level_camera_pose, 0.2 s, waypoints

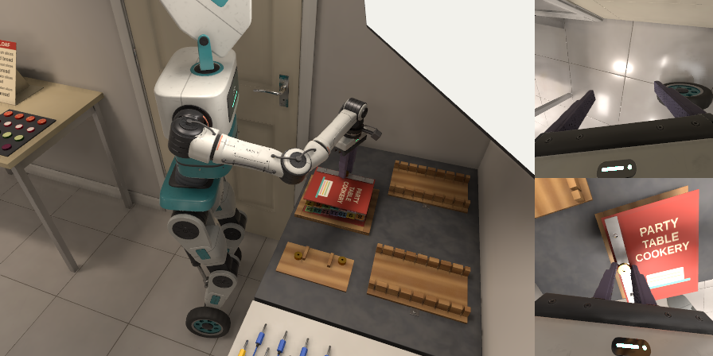R 266 942 1084, 0 100 0, -69 0 -72, 31. L -415 1467 1481, -34 94 3, 94 34 -5, 128. Base. Camera 1860, -1 67 75, 100 2 0
R566735521500600500431500428031 L396867620466594503594534495128 B500500500

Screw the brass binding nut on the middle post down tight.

R566735521500600500475500403031
